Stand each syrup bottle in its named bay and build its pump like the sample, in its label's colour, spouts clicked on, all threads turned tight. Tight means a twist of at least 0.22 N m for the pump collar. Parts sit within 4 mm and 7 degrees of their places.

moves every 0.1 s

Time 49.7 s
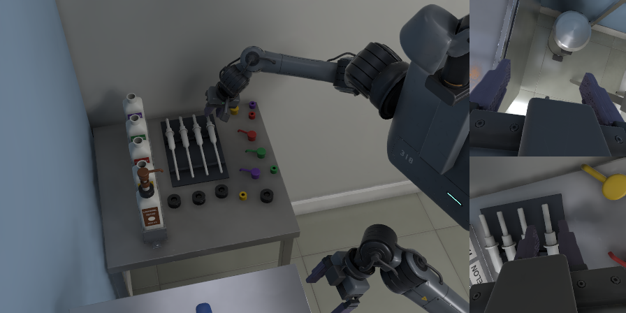C552 R481853579466591523593530520028e581789552 L547815399453587484469500595094e642807365

Re496529465
Re494526465
Re492523465
Re491520465
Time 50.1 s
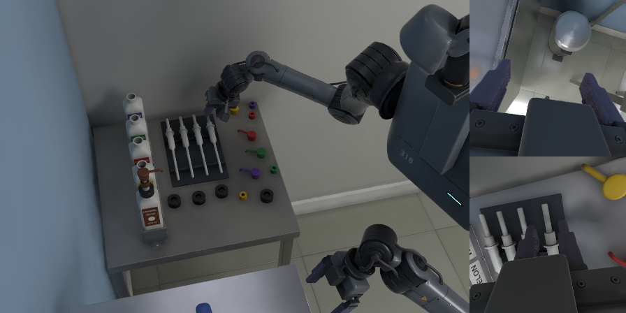C552 R481853579466591523593530520028e578801537 L547815399453587484469500595094e642807365

Re490517466
Re490514468
Re492510473
R500500500
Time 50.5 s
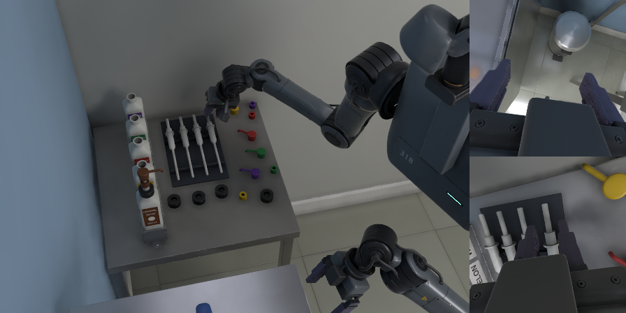C552 R481853579466591523593530520028e573807523 L547815399453587484469500595094e642807365

hold
hold
hold
hold
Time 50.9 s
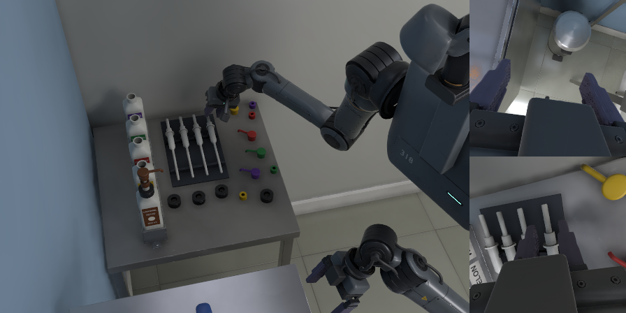C552 R481853579466591523593530520028e573807522 L547815399453587484469500595094e643807365

R496509501
R492518503
R491521504
R493518504
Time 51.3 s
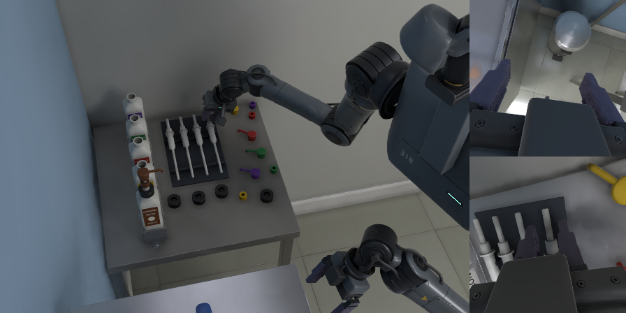C552 R478859580466591523593530520028e573806526 L547815399453587485469500595094e643807365

R496511503
hold
hold
R500500499500500500472
hold
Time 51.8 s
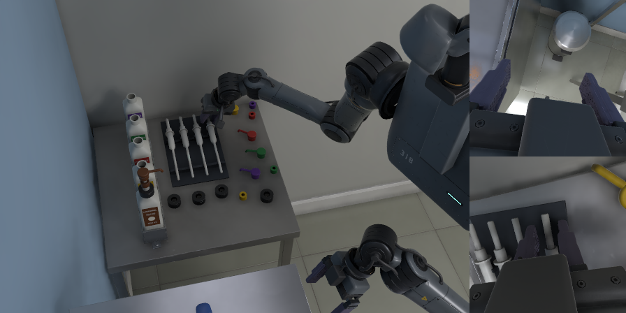C552 R477862581466591523593530520028e573805527 L547815399453587484469500595094e643807365

R500500500
hold
hold
hold
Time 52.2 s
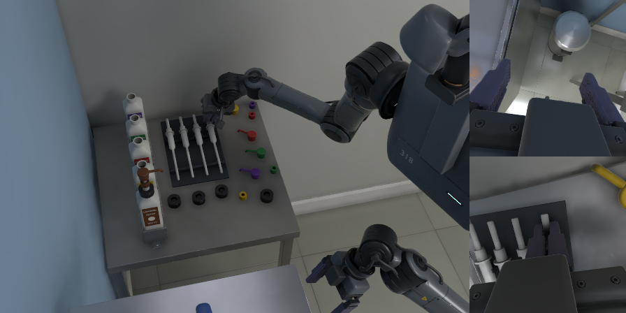C552 R477862581466591523593530520007e573805527 L547815399453587484469500595094e643807365

hold
hold
R499491499
R498481495
R494468486501498501500
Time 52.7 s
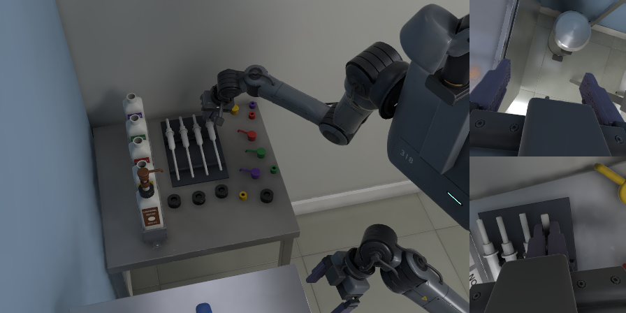C552 R477856579466591523593530521007e572806526 L547815399453587484469500595094e643807365

R489457477502495504500
R483450468505489509500
R479448462509482514500
R478447459513478518500
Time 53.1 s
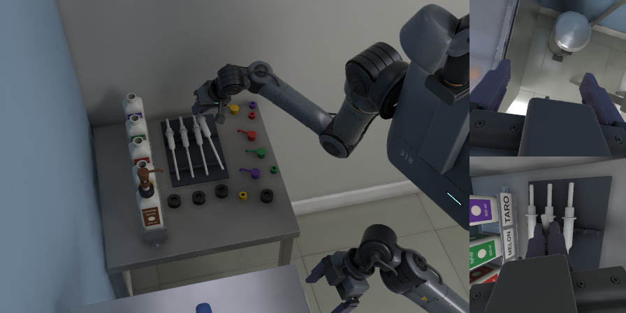C552 R470837567451584524584539538007e572809517 L547815399453587484469500595094e642807365

R478447459515477521500
R478446458517477522500
R478445456519479522500
R479445456520481522500
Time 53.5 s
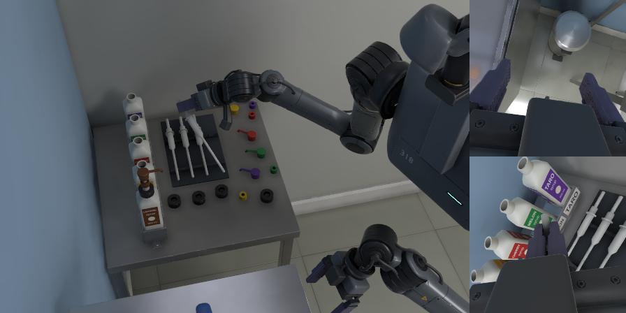C552 R459810546418554520548544576007e586808519 L547815399453587484469500595094e642807365

R480444456522483523500
R481444456523485524500
R481445456524488524500
R482445456525490524500
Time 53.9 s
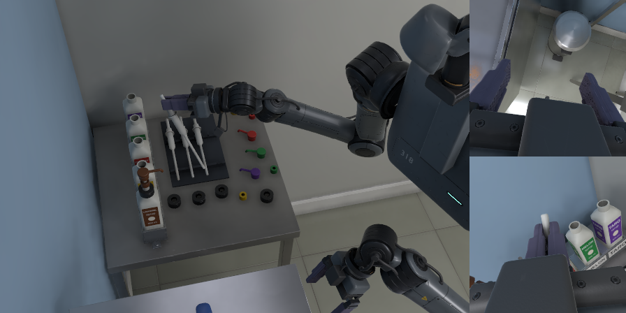C552 R450786527402516513517524595007e589808516 L547815399453587484469500595094e642807365

R483444455524492524500
R484445455520494525500
R484448455514496524500
R483457458508497518500
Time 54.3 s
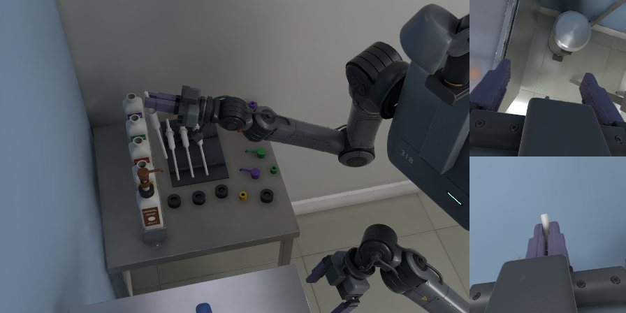C552 R444765510402482506505502600007e581810510 L547815399453587484469500595094e642807365

R482467465503498512500
R483483477501499507500
R485497488
R491502495
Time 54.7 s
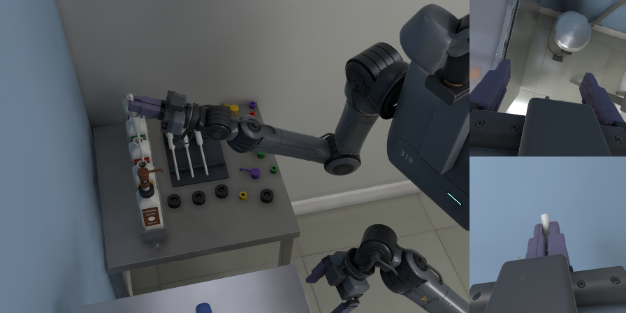C552 R436756498405470503504500600007e570811503 L547815399453587484469500595094e642806365

R497501499500499500500
hold
hold
R500509500
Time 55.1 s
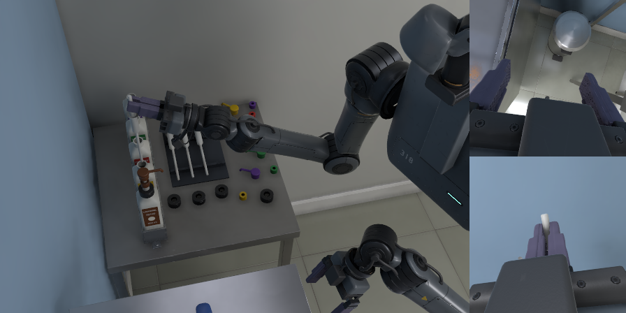C552 R435757498405470503503500600007e570811504 L547815399453587484469500595094e643807365

R501520500
R501535500
R500547500
R500553500
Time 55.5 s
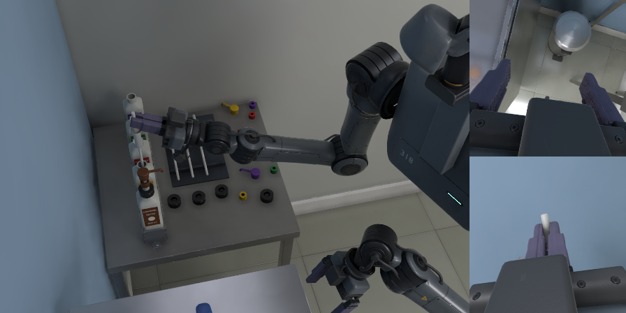C552 R436774498405470502503500600007e575811503 L547815399453587484469500595094e643807365

R500552500
R500543500
R500533501
R500527501
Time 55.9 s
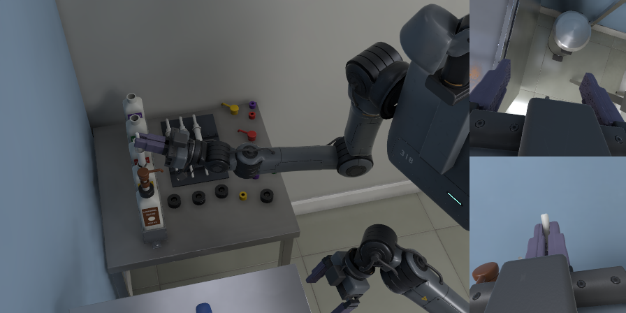C552 R436791499405470503503500600007e578811502 L547815399453587484469500595094e642807365

R500525500
R500525500
R500524500
R500521500
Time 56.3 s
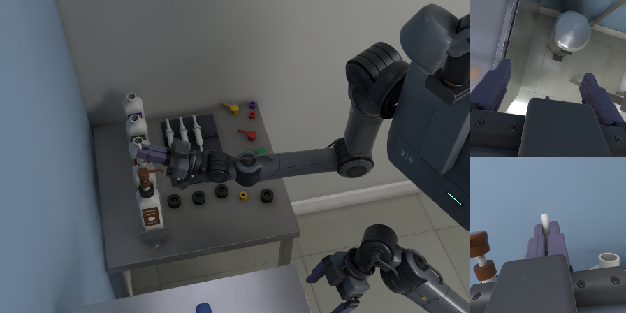C552 R436802499405470503503500600007e578812502 L547815399453587484469500595094e643807365

R500517500
R499509500
hold
R500501500
hold
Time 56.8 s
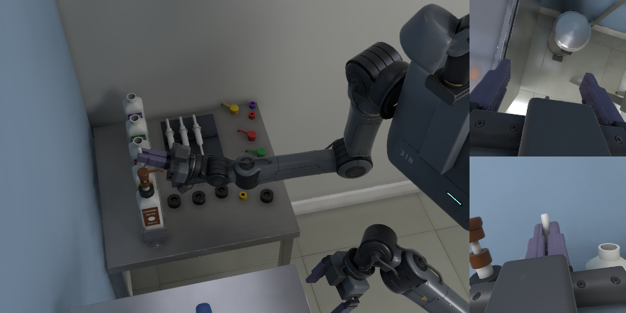C552 R436805499405470503503500600007e578812501 L547815399453587484469500595094e643807365

R501501500500500500521
hold
hold
hold
hold
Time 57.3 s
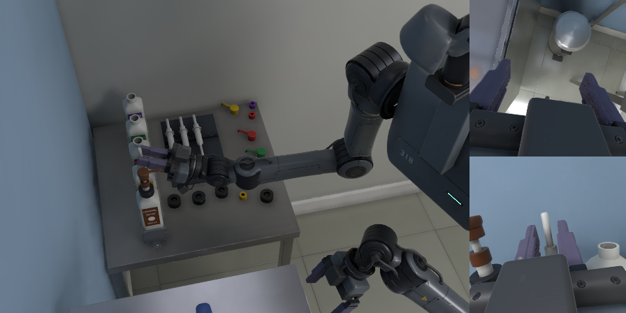C552 R436806499405470503503500600028e578812501 L547815399453587484469500595094e643807365

hold
hold
hold
R508502502
R517505505499501498500
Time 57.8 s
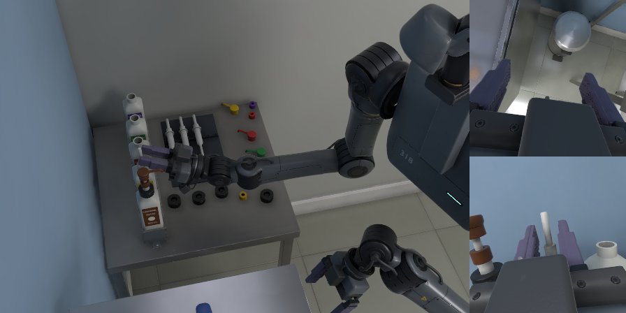C552 R438806499404470503503500600028e579812501 L547815399453587484469500595094e643807365

R525512515497502493500
R527518526494503487500
R521523536488505480500
R513526542483507474500
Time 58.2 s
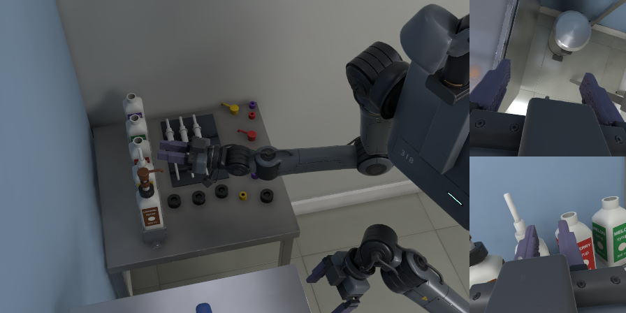C552 R448815512401496511511513599028e592810502 L547815399453587485469500595094e643807365

R510526544480509472500
R510526544480511473500
R511526544480513473500
R512525544481515473500
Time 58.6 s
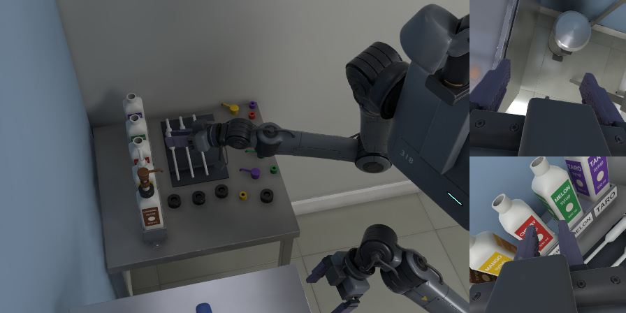C552 R453826531411540522537533587028e592810504 L547815399453587485469500595094e643807365

R512524544482517474500
R513525544483519474500
R514524544485521474500
R514524543486522474500
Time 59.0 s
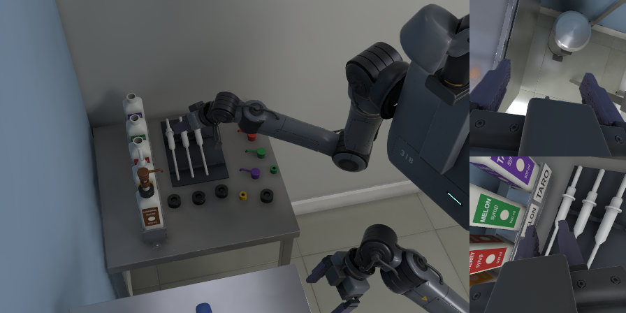C552 R459835548437572530568532566028e579811506 L547815399453587484469500595094e643807365

R514524542487523474500
R514524542489523475500
R514524543493522477500
R513525540495520480500
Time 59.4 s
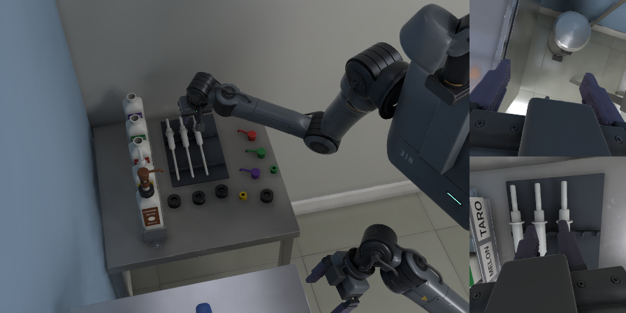C552 R465848569483594530595508529028e560807518 L547815399453587485469500595094e643807365

R510521530497513487500
R506516518499506494500
R504509507
R502503502
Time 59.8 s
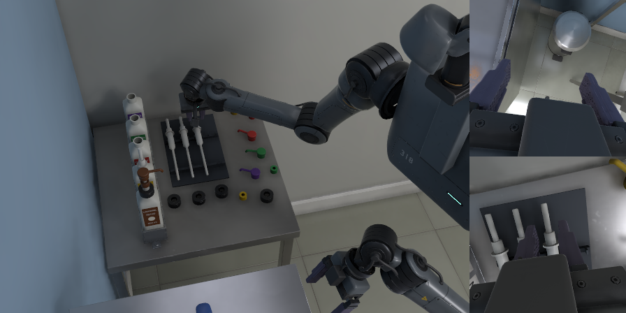C552 R468853576494596529598500520028e554803524 L547815399453587484469500595094e643807365

hold
R499500500
R499502500
R499510502
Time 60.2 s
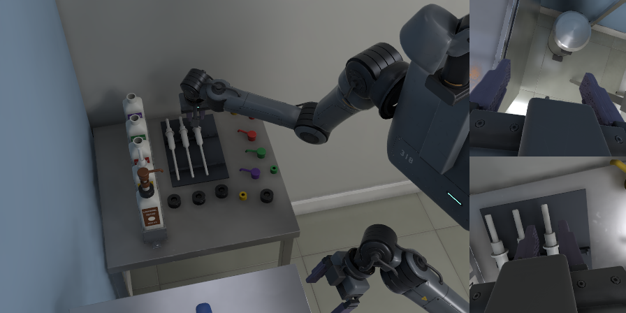C552 R468854577494595529598500521028e554803524 L547815399453587484469500595094e643807365

R498518504
R498522506
R498521506
R499512504
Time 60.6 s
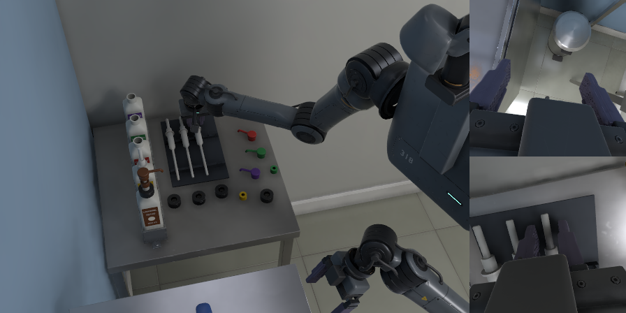C552 R467863579494596529598499521028e552803524 L547815399453587484469500595094e643807365

R500503501
hold
R500500500500500500472
hold
hold
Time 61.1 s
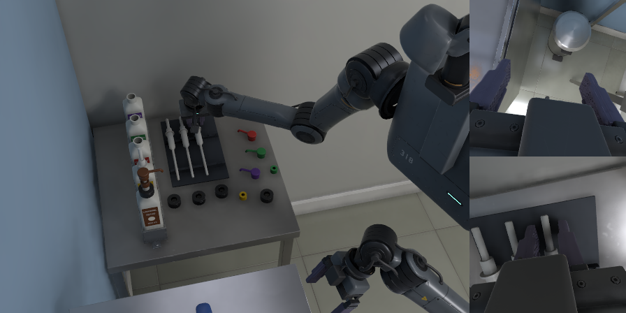C552 R467863579494595529598500521027e551802524 L547815399453587484469500595094e643807365

hold
hold
hold
hold
hold
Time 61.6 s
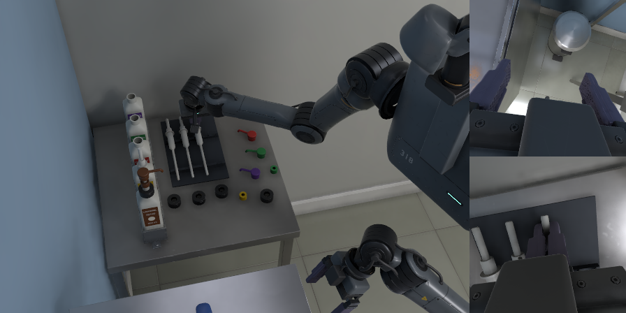C552 R467863579494595529598500521007e551802524 L547815399453587484469500595094e643807365

R500492500500500501500
R499482499500499502500
R497468497501498505500
R495454494503496510500
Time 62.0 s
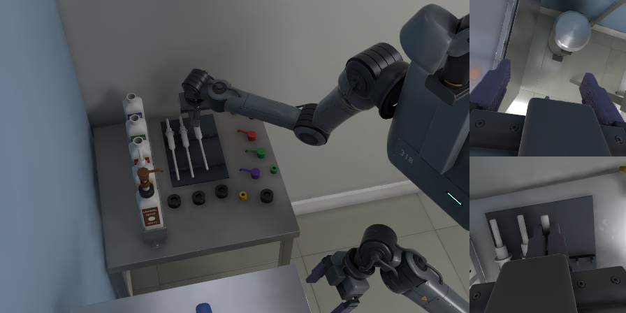C552 R466852578487594530597506523007e554804523 L547815399453587484469500595094e643807365

R491446486506491516500
R487443479508486521500
R484443474511482523500e525513471
R483443471514480523500e523511472
